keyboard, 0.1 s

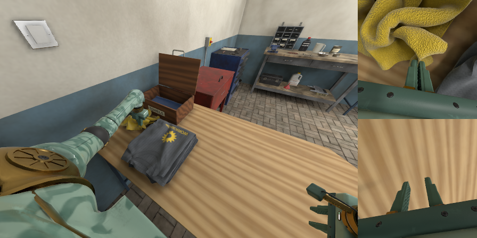R 400 443 80, 16 95 27, 53 -31 79, 30. L -253 528 581, -10 99 7, 93 12 -36, 3. Base. Head 34 40. Camera 1389, 0 64 76, 100 0 0

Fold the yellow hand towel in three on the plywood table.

L> a2 r11 w2 i2 e2 j2 x1
